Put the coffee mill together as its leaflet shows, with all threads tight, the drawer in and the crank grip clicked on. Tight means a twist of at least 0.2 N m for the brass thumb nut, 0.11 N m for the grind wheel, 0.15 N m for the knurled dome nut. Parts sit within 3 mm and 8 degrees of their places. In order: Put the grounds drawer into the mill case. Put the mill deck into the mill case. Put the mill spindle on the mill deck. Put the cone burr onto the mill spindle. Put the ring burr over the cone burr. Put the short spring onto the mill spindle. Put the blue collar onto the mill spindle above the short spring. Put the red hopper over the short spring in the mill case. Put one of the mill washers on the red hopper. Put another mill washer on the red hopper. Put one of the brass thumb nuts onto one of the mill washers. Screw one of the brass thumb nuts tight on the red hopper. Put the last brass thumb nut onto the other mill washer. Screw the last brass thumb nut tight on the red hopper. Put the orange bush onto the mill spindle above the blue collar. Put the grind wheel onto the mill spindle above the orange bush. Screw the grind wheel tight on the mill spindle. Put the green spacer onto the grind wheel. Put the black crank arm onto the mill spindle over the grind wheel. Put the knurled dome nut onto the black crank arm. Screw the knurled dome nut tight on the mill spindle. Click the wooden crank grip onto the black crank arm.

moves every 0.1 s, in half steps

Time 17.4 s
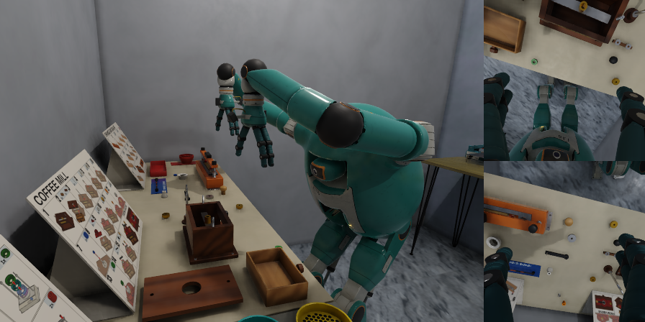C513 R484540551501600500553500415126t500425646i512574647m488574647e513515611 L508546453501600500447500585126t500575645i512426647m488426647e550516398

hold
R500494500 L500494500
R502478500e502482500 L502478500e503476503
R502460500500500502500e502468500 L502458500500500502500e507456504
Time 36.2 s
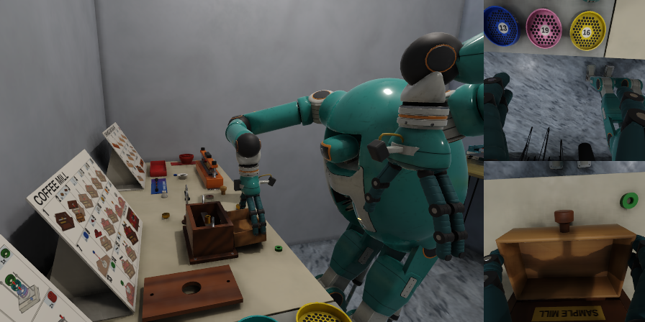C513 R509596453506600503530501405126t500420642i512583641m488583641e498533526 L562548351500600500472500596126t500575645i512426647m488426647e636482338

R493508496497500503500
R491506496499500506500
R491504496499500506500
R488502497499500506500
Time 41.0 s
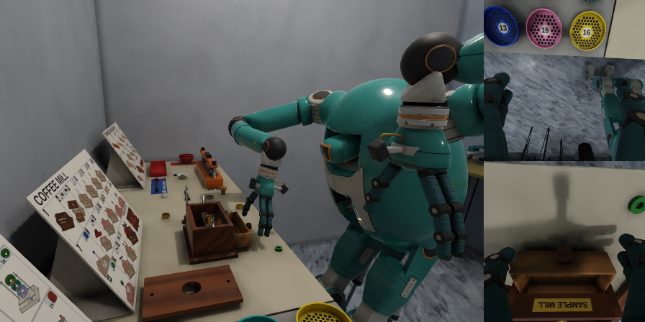C513 R511598454476597491537500407126t500429646i512572647m488574646e498535529 L562548351500600500472500596126t500575645i512426647m488426647e636482338

Rt500498500i500494501
Rt500504501i500499500m500497501
Rt500519505i500490503m500489503
Rt500504500i500499500m500499500
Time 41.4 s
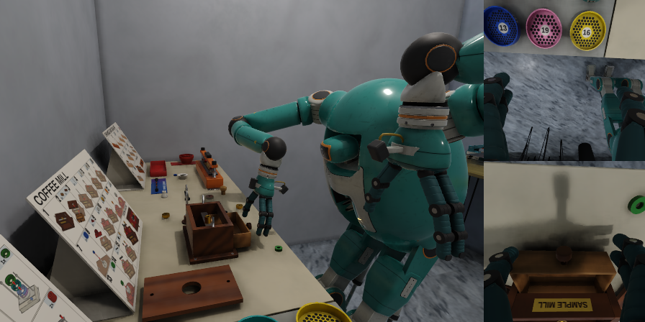C513 R511598454476597491537500407117t500433647i512567648m488567648e498535529 L562548351500600500472500596126t500575645i512426647m488426647e636482338

Rt500505501i500495501m500495501
Rt500494497i500504498m500505498
R496500499t500496499
R481500493
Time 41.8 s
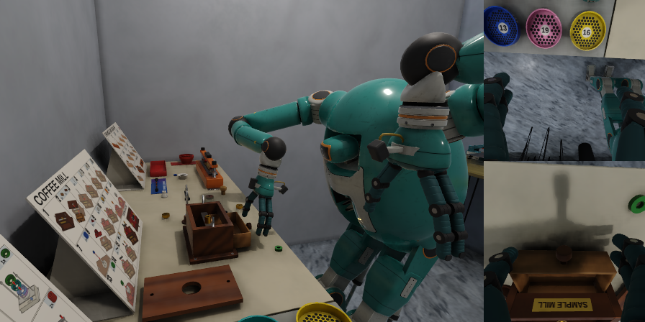C513 R511598454476597491537500407117t500432646i512566647m488566647e498535529 L562548351500600500472500596126t500575645i512426647m488426647e636482338

R464500489
R452500486i500501500
R448498485
R448498485
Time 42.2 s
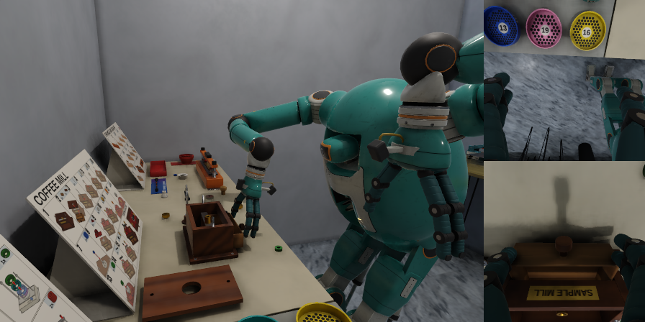C513 R502598451476597491537500407120t500431646i512568646m488568646e498533529 L562548351500600500472500596126t500575645i512426647m488426647e636482338

R452500486
R464500489
R477500492
hold
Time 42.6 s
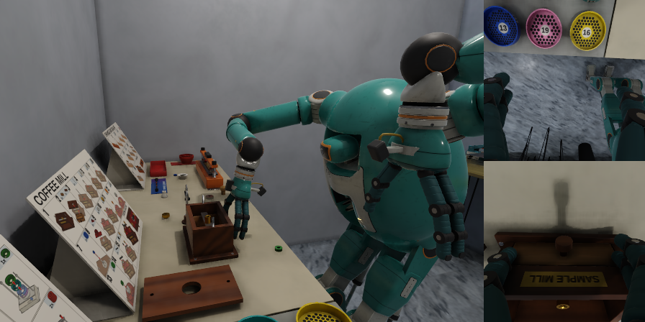C513 R494598448477597491537500407120t500431646i512568647m488568646e498532528 L562548351500600500472500596126t500575645i512426647m488426647e636482338

hold
hold
R519498507t500496499i500504500m500504500
R540492512t500486495i500512497m500512497
R537470507i500512496m500512496
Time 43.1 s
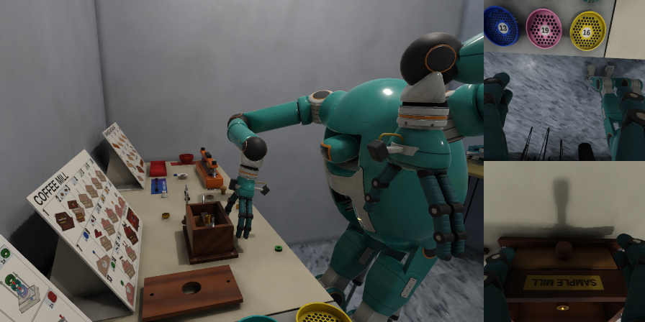C513 R498597450476597490537500407126t500426645i512573646m488573646e498532528 L562548351500600500472500596126t500575645i512426647m488426647e636482338

R518444492500500498500t500492497
R500434457504502493500
R489434425505504487500
R486436414505506487500
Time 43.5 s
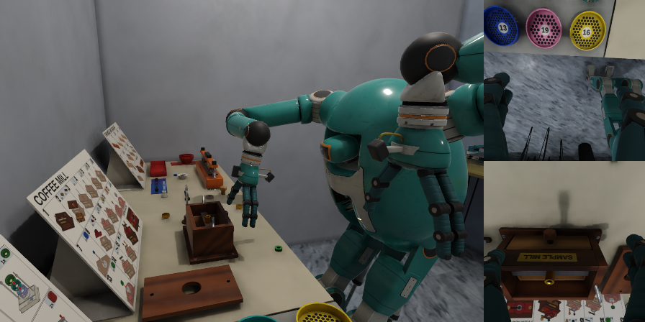C513 R499584441481598493536500407126t500417641i512581643m488581642e496526519 L562547351500600500472500596126t500575645i512426647m488426647e636482338

R486444422505506489500e501462418
R490456440502504490500
R493470459501502494500
R496486481
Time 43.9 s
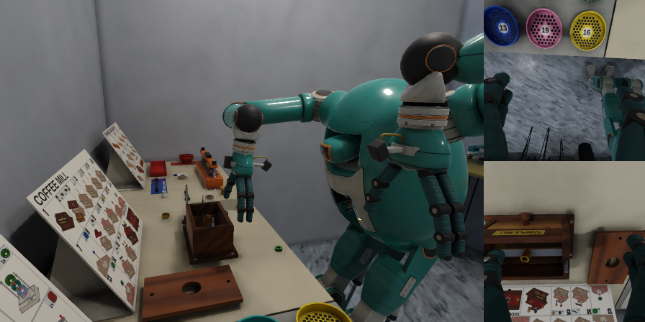C513 R497574428488599496532500405126t500417641i512581643m488581642e497520505 L562548351500600500472500596126t500575645i512426647m488426647e636482338

hold
hold
hold
hold
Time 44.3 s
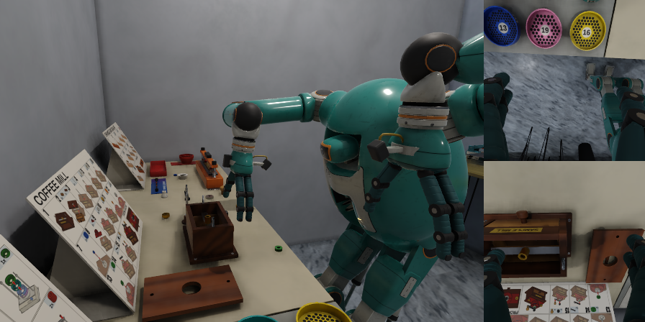C513 R497573427488599496532500405126t500417641i512581643m488581642e497519504 L562548351500600500472500596126t500575645i512426647m488426647e636482338

B504501500
B515505501
B529512501
R493504494500500498500 B541517501
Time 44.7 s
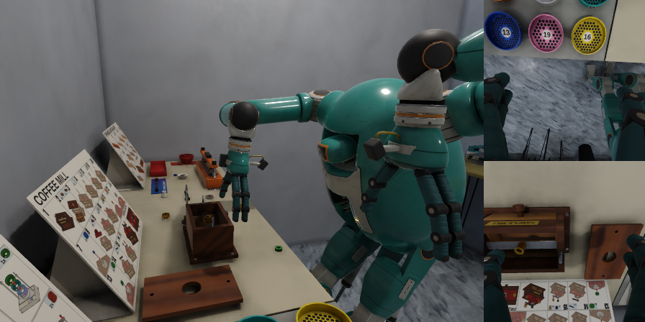C513 R492573424487599495533500406126t500417641i512581643m488581642e492519500 L558547348499600500472500596126t500575645i512426647m488426647e631482334

B548519502
B548519502
B541516502
B528511501
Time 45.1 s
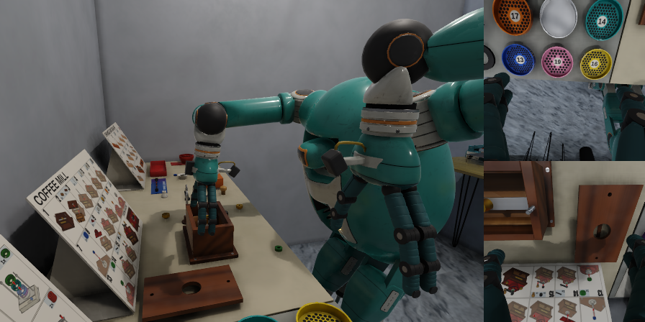C513 R474574409488599496533500406126t500417641i512581643m488581642e475519486 L540548333500600500471500596126t500575645i512426647m488426647e615482321

B513505500
hold
hold
hold
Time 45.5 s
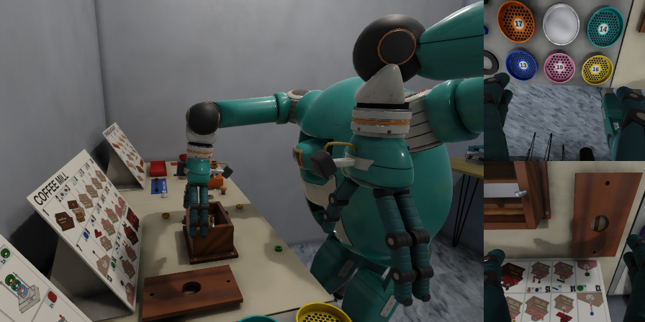C513 R472573407488599496533500406126t500417641i512581643m488581642e472519484 L538547331500600500471500596126t500575645i512426647m488426647e612482318

hold
hold
hold
hold
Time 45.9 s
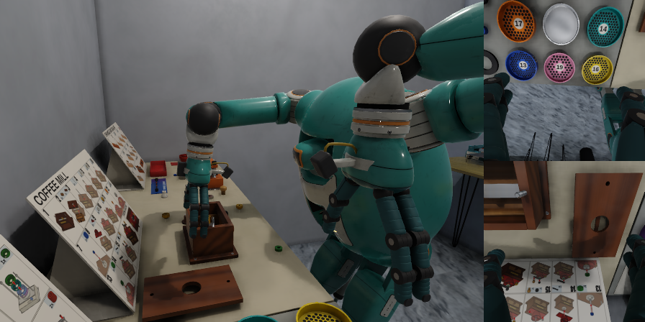C513 R472574407488599496533500406126t500417641i512581643m488581642e472519484 L538548331500600500471500596126t500575645i512426647m488426647e612482318

R495512476501502496500
R490524448502502492500
R488536423505504489500
R487544410505504487500
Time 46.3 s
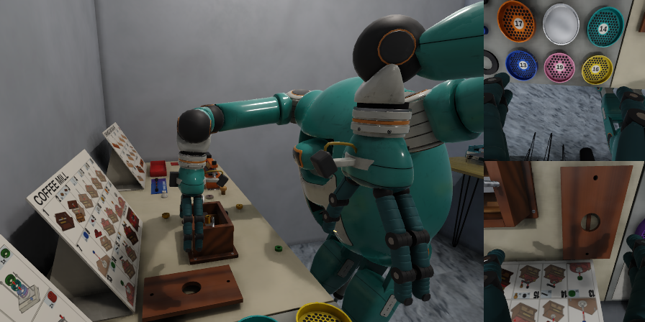C513 R470578397493600498531500405126t500417641i512581643m488581642e475522473 L538548331500600500471500596126t500575645i512426647m488426647e612482318

R489552419503504488500
R490560438502504492500
R492556465
R497546487
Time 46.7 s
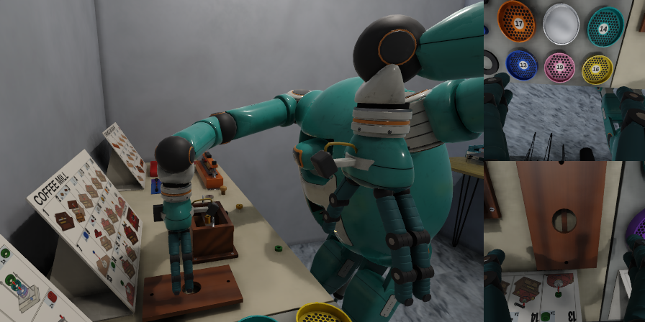C513 R469590383500600501529500404126t500417641i512581643m488581642e485526456 L538548331500600500471500596126t500575645i512426647m488426647e612482318

R499526498
hold
hold
hold
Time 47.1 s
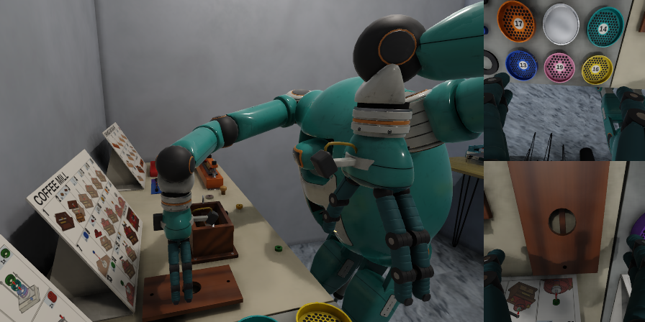C513 R468593383500600500529500404126t500417641i512581643m488581642e486528456 L538548331500600500471500596126t500575645i512426647m488426647e612482318

R500528502500500498500
R501552502
R501554502
R500542500
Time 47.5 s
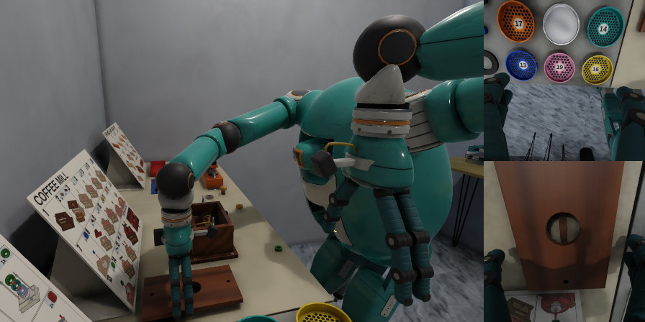C513 R469602383501600500529500404126t500417641i512581643m488581642e488532455 L538548331500600500471500596126t500575645i512426647m488426647e612482318

R502524500
R500508500
hold
R500500500
Rt500508504i500495503m500496502
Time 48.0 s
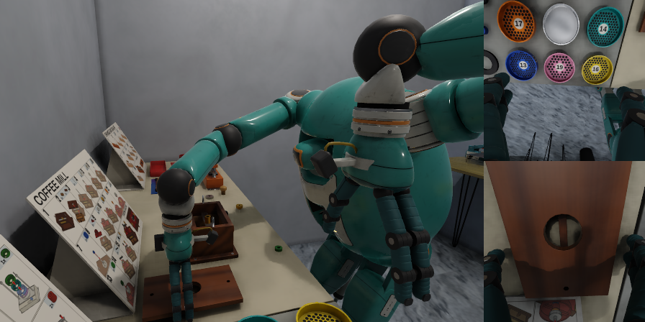C513 R469605383501600500529500404126t500417641i512581643m488581642e489534454 L538548331500600500471500596126t500575645i512426647m488426647e612482318

Rt500509504m500495503
Rt500507503i500494503
Rt500502501i500494502m500496502
Rt500499500i500494501m500496502
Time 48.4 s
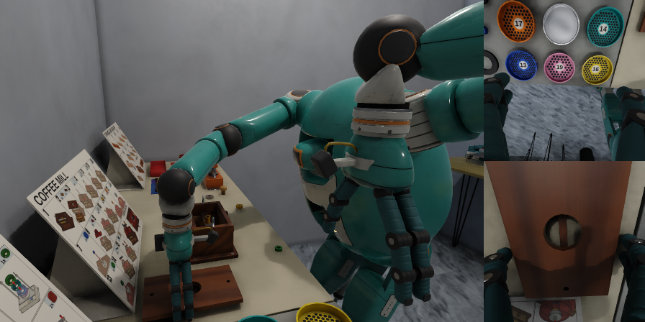C513 R469605383501600500529500404126t500426645i512575646m488576645e489534454 L538548331500600500471500596126t500575645i512426647m488426647e612482318

Rt500501500i500495500m500496501
Rt500503500i500495500m500496501
Rt500504500i500495500m500494500
Rt500505500i500497500m500495500
Ri500500501m500495500
Rt500499500m500498500
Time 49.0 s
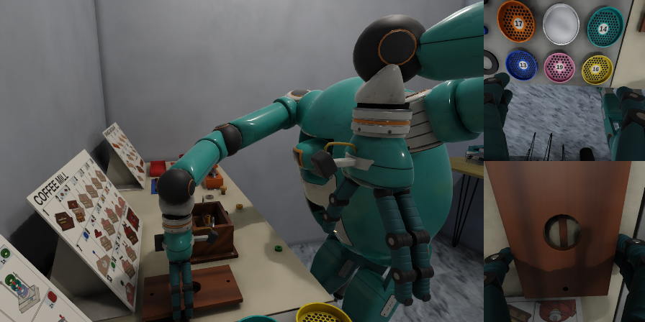C513 R469605384501600500529500404122t500429645i512569646m488568646e489534454 L538548331500600500471500596126t500575645i512426647m488426647e612482318

Rt500514504i500486503m500489503
Rt500530505i500474503m500477504
Rt500543503i500466502m500468504
R500496500m500469503
R500472500t500543502m500469503
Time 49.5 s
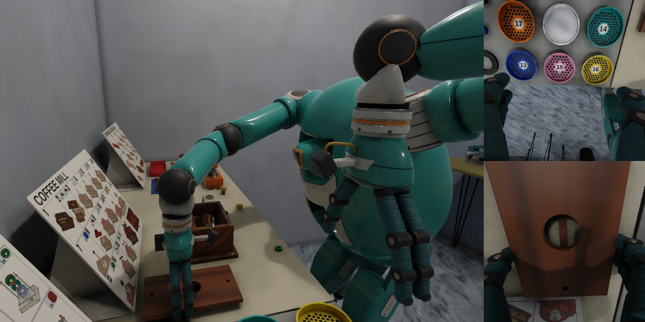C513 R469605383501600500529500404117t500431646i512565647m488565647e489534454 L538548331500600500471500596126t500575645i512426647m488426647e612482318

R500440500e481466510
R501410506500496500500i500467502m500468503e473450518
R503392515500488498500e471446526
R507390532500472498500e465448543
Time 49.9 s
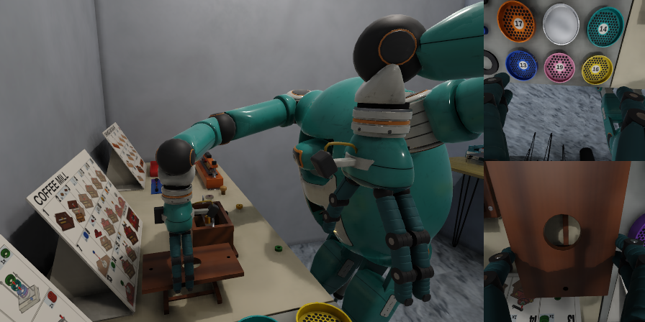C513 R469590384500600500531500405117t500431646i512566647m488566647e483525458 L538548331500600500471500596126t500575645i512426647m488426647e612482318

R509400556500456500500e458454562
R513422581500438500500e454466586
R515444598500422500500e459478601
R518474611502412500500e465494609
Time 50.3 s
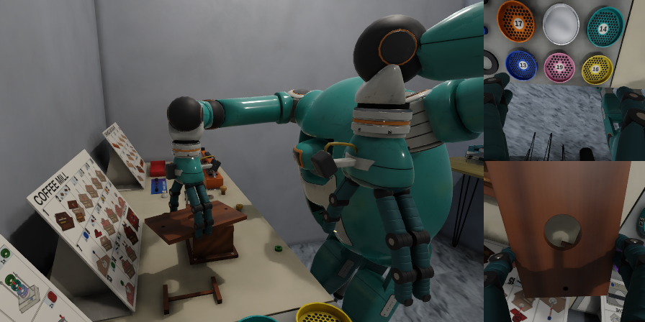C513 R471570401500600499571500429117t500431646i512566647m488566647e474517476 L538548331500600500471500596126t500575645i512426647m488426647e612482318

R519492616502410499500e475500611
R519504616502408499500e483504611
R518506613502408499500e491502611
R519514610502414499500
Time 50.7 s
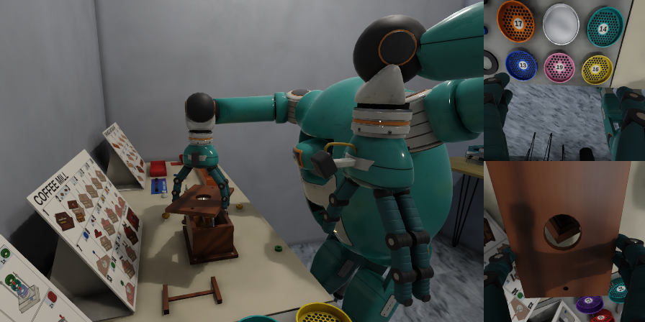C513 R475569426500600500599500490117t500431646i512566647m488566647e470517501 L538548331500600500471500596126t500575645i512426647m488426647e612482318

R516520596502424499500
R510530562502450499500
R504536526500478498500
R502526507
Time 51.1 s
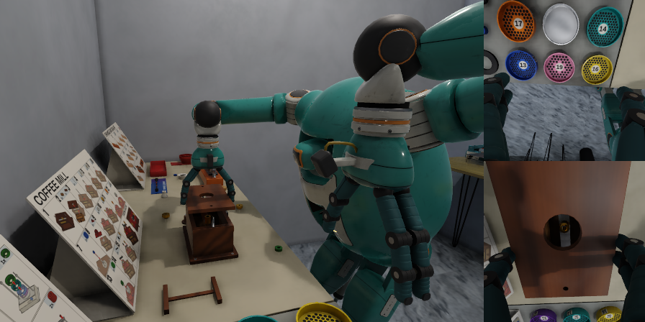C513 R478575440501600500596499529117t500431646i512566647m488566647e471520515 L538547331500600500471500596126t500575645i512426647m488426647e612482318

hold
R500500500502500500500
hold
R500500498
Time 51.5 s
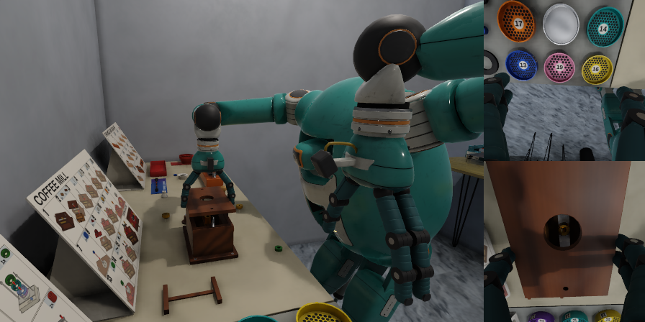C513 R478576441501600500596499529117t500431646i512566647m488566647e471521515 L538547331500600500471500596126t500575645i512426647m488426647e612482318

R504502491501500502500
R508506483
R508510485501500502500
R502510492
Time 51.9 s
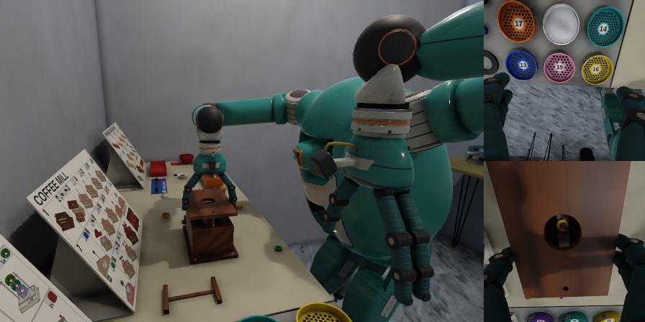C513 R479577438500600501596500529117t500431646i512566647m488566647e471522512 L538548331500600500471500596126t500575645i512426647m488426647e612482318

R500510498
R500510500
hold
hold
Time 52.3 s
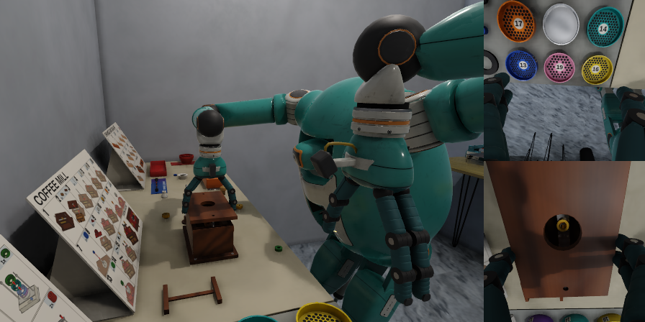C513 R479579438499600501596501529117t500431646i512566647m488566647e471523512 L538548331500600500471500596126t500575645i512426647m488426647e612482318

hold
R500510500
R500522500
R500526500
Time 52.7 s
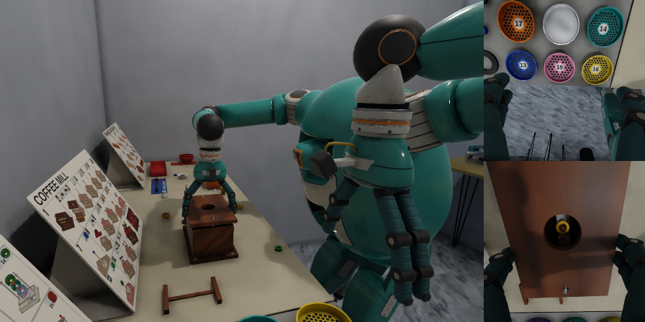C513 R479583438499600501596500529117t500431646i512566647m488566647e471524512 L538548331500600500471500596126t500575645i512426647m488426647e612482318

R500520500t500541502i500466502
R500512500
hold
hold
Rt500521504i500483503m500484503
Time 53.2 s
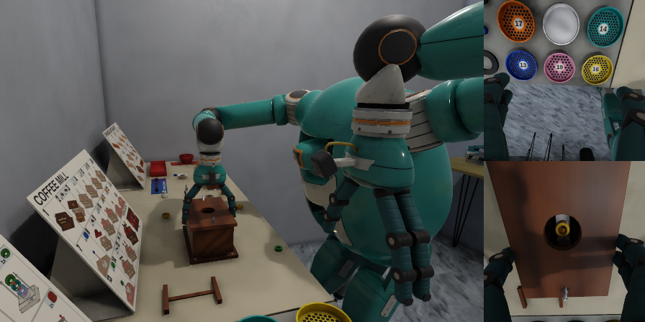C513 R479585438499600501596500529118t500431646i512566647m488566647e471525512 L538548331500600500471500596126t500575645i512426647m488426647e612482318

Rt500501500i500500501m500500501
Rt500499500i500502500m500501500
Rt500498500i500502500m500502500
Rt500497500i500503500m500503500
Rt500493499i500507499m500508499
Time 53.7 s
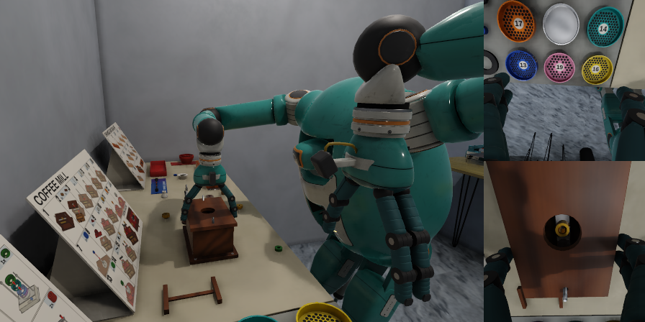C513 R479585438499600501596500529126t500427645i512571647m488571647e471526512 L538548331500600500471500596126t500575645i512426647m488426647e612482318

Rt500494498i500507498m500507498
hold
hold
hold
R500492500
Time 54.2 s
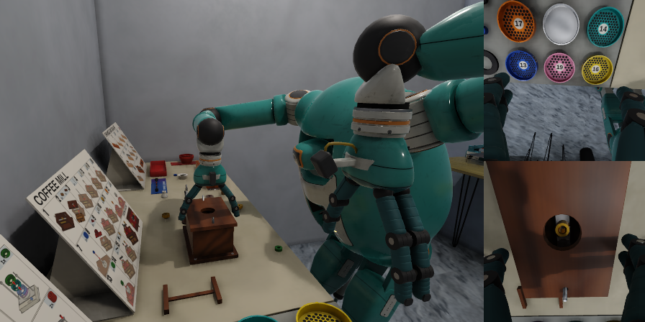C513 R479585438499600501596501529126t500421644i512576645m488576645e471526512 L538548331500600500471500596126t500575645i512426647m488426647e612482318

R500478500
R500470500
R500472500
R500482500
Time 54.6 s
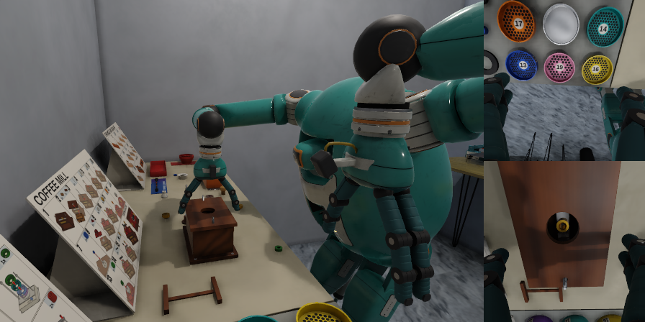C513 R479580438499600501596501529126t500421644i512577645m488576645e471523512 L538548331500600500471500596126t500575645i512426647m488426647e612482318

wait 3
Rt500501500
Rt500501501i500500501m500500501
Rt500502501i500498501m500499501
Rt500503502i500497502m500497502
hold
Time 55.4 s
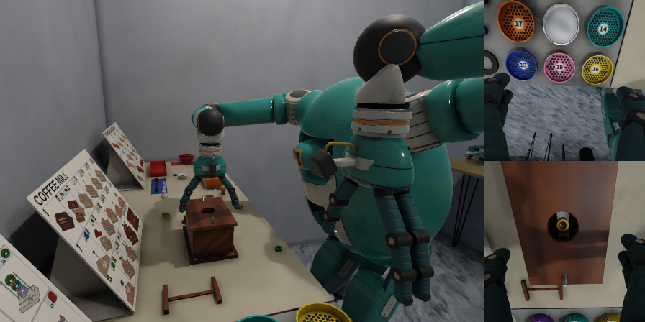C513 R479579438499600501596501529126t500423644i512576646m488576646e471522511 L538548331500600500471500596126t500575645i512426647m488426647e612482318

hold
hold
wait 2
R493496511510522502500t500508500i500492500m500492500
R487492521520546503500t500512500i500488500m500488500
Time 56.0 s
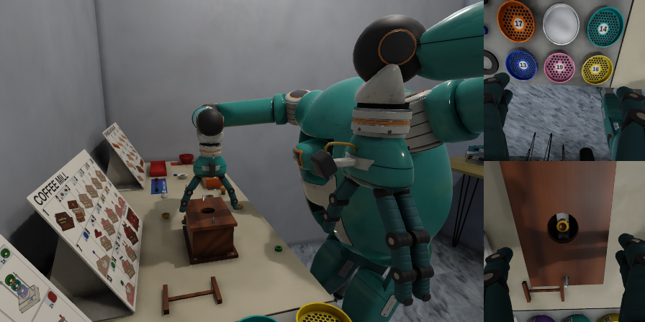C513 R478578439498600504597501523126t500427646i512572647m488571647e471522511 L538548331500600500471500596126t500575645i512426647m488426647e612482318

R480490532531564501500t500510499i500490499m500490499e496474474
R476490539538578497500t500508499i500490499m500490499e493452469
R471488542541586491500t500507500i500489500m500490500e494438472
R468490546541586485500t500506500i500488500m500488500e497446479
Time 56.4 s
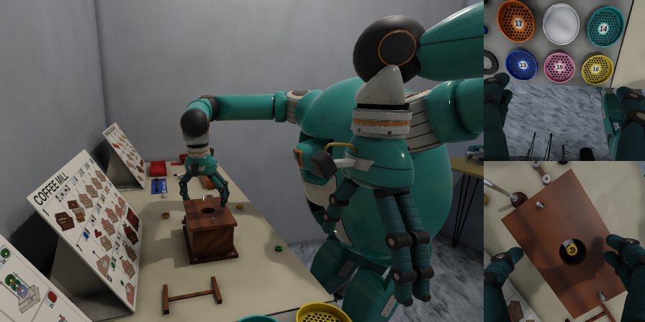C513 R474576448510595529595500468099t500440646i512557647m488557647e469513505 L538548331500600500471500596126t500575645i512426647m488426647e612482318

R468488546536586478500t500506500i500488500m500488500e500462490
R469490550531586473500t500507500i500488496m500489497e500486502
R467488552526586467500t500507500i500488491m500488491e501506515
R469490552521586464500t500508500i500487485m500487485e502524527
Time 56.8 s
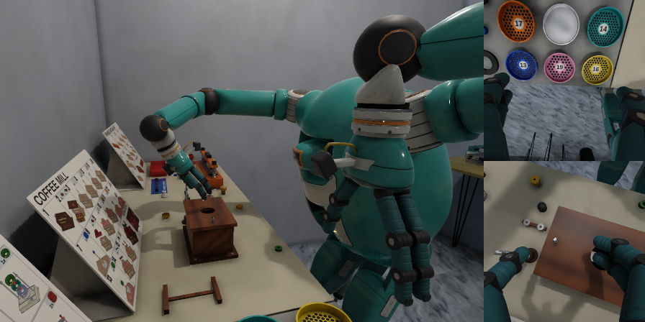C513 R467573458549581532555499417075t500448646i512540643m488541643e470509505 L538548331500600500471500596126t500575645i512426647m488426647e612482318

R468490554516588461500t500509497i500489488m500489488e504532542
R470492556510586457500t500509493i500490493m500490493e506538553
R472492557502584457500t500509490i500490498m500490498e511538566
R472492555494586457500t500512487i500494500m500494499e521542583
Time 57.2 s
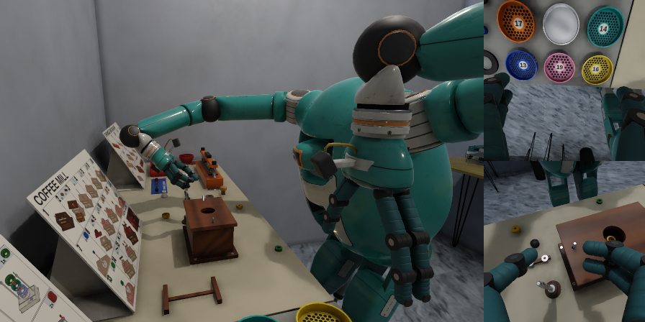C513 R461571469581558493492500400049t500460639i512526631m488527631e471517517 L538548331500600500471500596126t500575645i512426647m488426647e612482318

R474490555487586460500t500511490i500495499m500494499
R478494556482584463500t500509495i500496500m500496500
R482492547480570471500t500506499e551538603
R487494538480558479500t500505500m500498500e552538589
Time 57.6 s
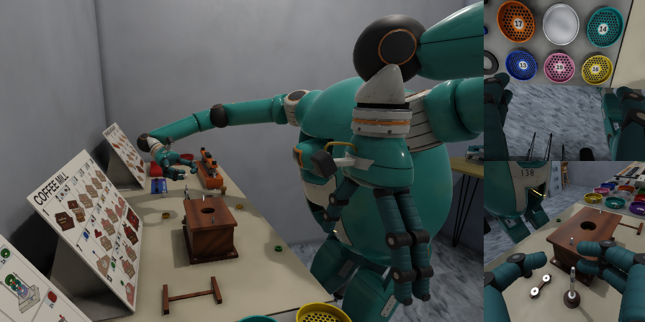C513 R456568479573532440436500423031t500473630i512521631m488521631e480525539 L538548331500600500471500596126t500575645i512426647m488426647e612482318

R489496530481552483500m500499500e553534577
R489510528479550485500t500505499i500498499m500498499e563548571
R491530527477552486500t500504500i500500499m500499500e575574564
R492544525479552487500t500503499i500498499m500497499e580586552
